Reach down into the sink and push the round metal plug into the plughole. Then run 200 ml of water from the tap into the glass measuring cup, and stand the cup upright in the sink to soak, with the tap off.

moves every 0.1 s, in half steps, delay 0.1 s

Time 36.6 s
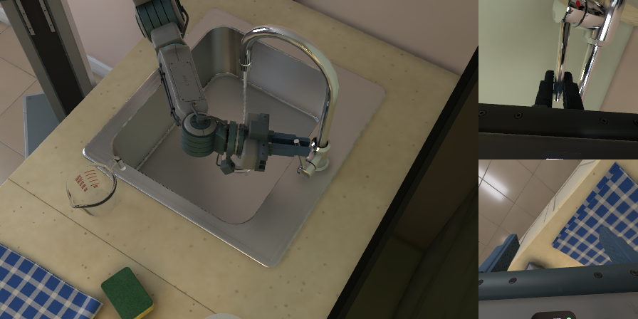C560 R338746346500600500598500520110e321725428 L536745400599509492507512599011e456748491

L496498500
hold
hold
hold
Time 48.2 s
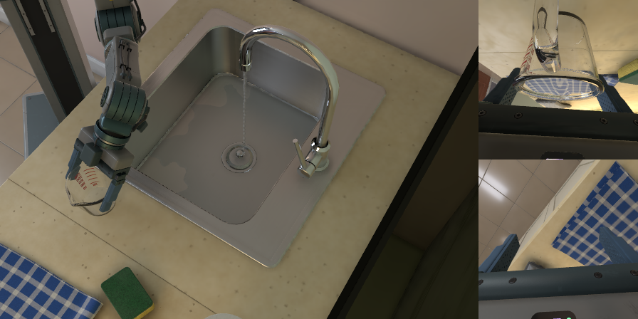C560 R338746346500600500598500520110e321725428 L424759383456577453573500432095e431754491

L500450504
L499472503
hold
hold
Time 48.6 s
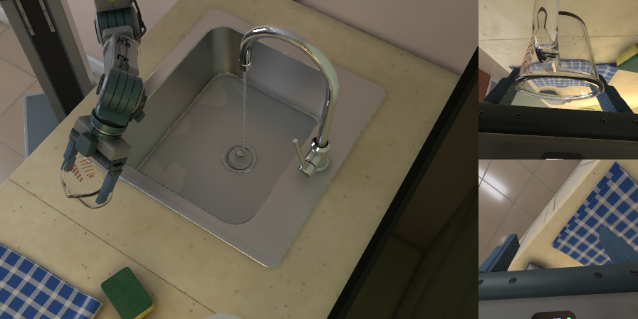C560 R338746346500600500598500520110e321725428 L424752383457577453573500432095e432752488

hold
hold
hold
hold
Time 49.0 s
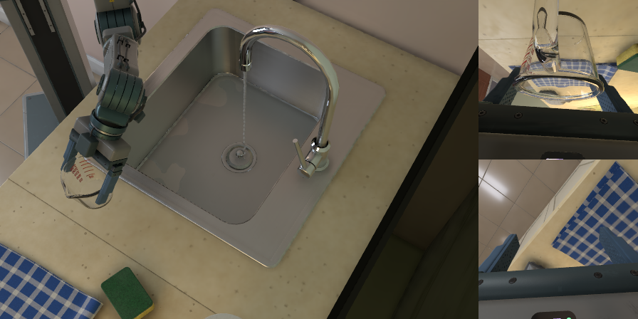C560 R338746346500600500598500520110e321725428 L424752383456577453573500432095e432752488

hold
hold
hold
hold
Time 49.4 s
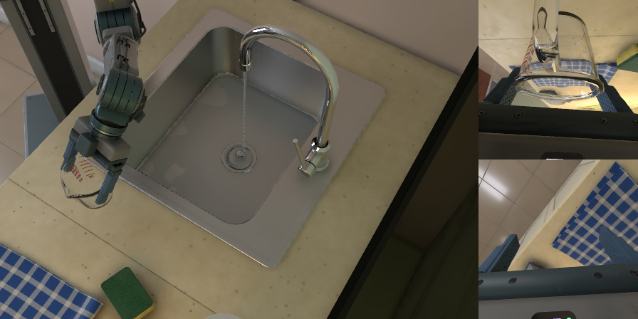C560 R338746346500600500598500520110e321725428 L424752383456577453573500432095e432752488

hold
hold
hold
hold
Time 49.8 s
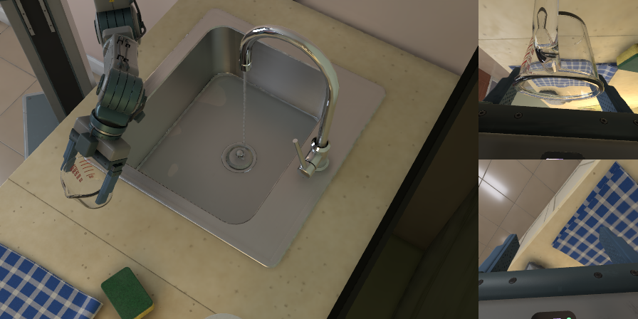C560 R338746346500600500598500520110e321725428 L424752383456577453573500432095e432752488

hold
hold
hold
hold
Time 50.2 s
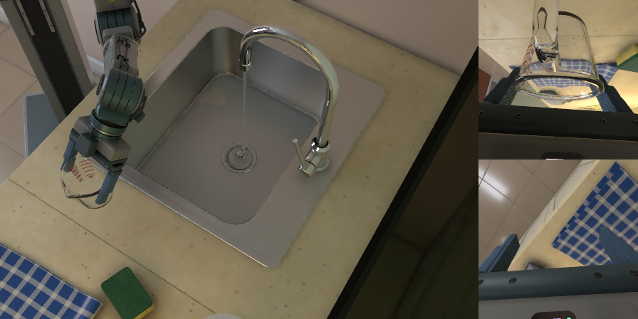C560 R338746346500600500598500520110e321725428 L424752383456577453573500432095e432752488

hold
hold
hold
hold
